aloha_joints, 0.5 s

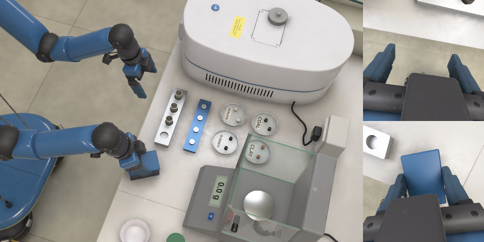R joints -11 47 72 8 -96 -18, 733 -61 60, 35 21 -91, 51 -86 0, 63. L joints 0 32 98 0 -110 0, 648 215 44, 34 0 -94, 0 -100 0, 94. Torso joints 601. Camera 951 -592 1406, -10 46 -88, 95 30 5
[-0.002, 0.564, 1.703, -0.004, -1.919, 0.002, 1.00, -0.185, 0.814, 1.260, 0.142, -1.674, -0.307, 0.67, 0.601]

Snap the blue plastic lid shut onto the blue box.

[-0.002, 0.564, 1.703, -0.005, -1.919, 0.002, 1.00, -0.185, 0.815, 1.258, 0.141, -1.675, -0.307, 0.81, 0.601]
